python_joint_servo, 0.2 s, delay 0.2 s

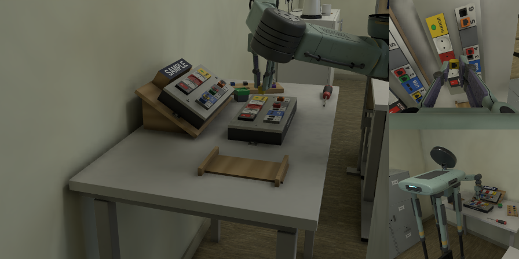R joints -42 102 72 128 70 96 24, 549 -146 127, 1 0 -100, -92 39 -1, 20. Torso joints 617. Base. Camera 495 1167 464, 18 -92 -35, -98 -19 -1
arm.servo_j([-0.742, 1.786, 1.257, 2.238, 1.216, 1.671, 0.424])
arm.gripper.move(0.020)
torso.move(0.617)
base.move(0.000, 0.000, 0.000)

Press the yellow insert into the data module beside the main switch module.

arm.servo_j([-1.024, 1.746, 1.208, 2.405, 1.184, 1.678, 0.312])
arm.gripper.move(0.009)
